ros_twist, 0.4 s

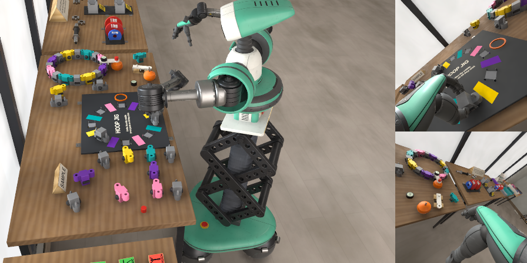R 445 -396 226, 0 1 -100, 93 -36 -1, 96, tips 15 -12 123, 21 106 124, 4 106 125, -13 107 122, -28 104 102. L 406 66 60, 3 -1 -100, -87 -49 -2, 30, tips 14 -24 124, 24 -69 125, 6 -69 126, -10 -43 56, -22 -41 51. Base. Camera -190 1517 1187, 20 -76 -62, -95 -31 8

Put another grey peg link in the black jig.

right_twist: {linear: {x: 0.000, y: 0.000, z: 0.000}, angular: {x: 0.00, y: 0.00, z: 0.00}}
right_gripper: {position: 0.096}
right_thumb: {thumb_x: 0.000, thumb_y: 0.000, thumb_z: 0.000}
right_index: {index_x: 0.000, index_y: 0.000, index_z: 0.000}
right_middle: {middle_x: 0.000, middle_y: 0.000, middle_z: 0.000}
right_ring: {ring_x: 0.000, ring_y: 0.000, ring_z: 0.000}
right_little: {little_x: 0.000, little_y: 0.000, little_z: 0.000}
left_twist: {linear: {x: 0.000, y: 0.000, z: -0.007}, angular: {x: 0.00, y: 0.00, z: 0.00}}
left_gripper: {position: 0.015}
left_thumb: {thumb_x: -0.001, thumb_y: 0.014, thumb_z: 0.006}
left_index: {index_x: 0.003, index_y: -0.008, index_z: 0.002}
left_middle: {middle_x: 0.000, middle_y: -0.008, middle_z: 0.002}
left_ring: {ring_x: 0.000, ring_y: 0.000, ring_z: 0.000}
left_little: {little_x: 0.000, little_y: 0.000, little_z: 0.000}
cmd_vel: {linear: {x: 0.000, y: 0.000}, angular: {z: 0.000}}
